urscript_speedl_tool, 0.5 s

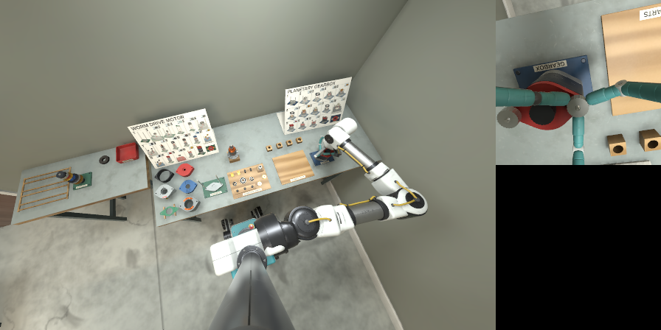R 442 943 431, 0 100 0, -91 0 41, 21, tips 0 -18 167, 15 8 167, -15 8 167. Base. Camera 1008, -1 93 36, 100 1 0

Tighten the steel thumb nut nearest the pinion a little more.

speedl(in_tool([0.000, 0.001, 0.000, 0.00, 0.01, 0.28]), a=5)
rq_move(250)
set_thumb([0.000, 0.030, -0.021])
set_index([-0.033, -0.020, -0.025])
set_middle([0.034, -0.019, -0.027])
set_base([0.000, 0.000, 0.000])
